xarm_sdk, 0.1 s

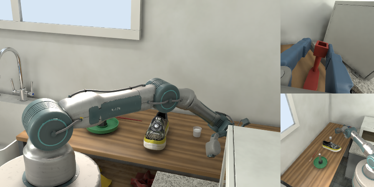R 513 -596 99, -57 -82 -8, -82 57 2, 48. Base. Camera -534 -580 692, 84 41 -36, 45 -89 3
arm.set_servo_cartesian([512.7, -595.9, 99.5, 168.2, -85.4, -112.8])
arm.set_gripper_position(449)
base.move(0.0, 0.0, 0.0)

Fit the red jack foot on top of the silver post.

arm.set_servo_cartesian([513.0, -595.4, 99.5, 168.3, -85.4, -112.8])
arm.set_gripper_position(71)
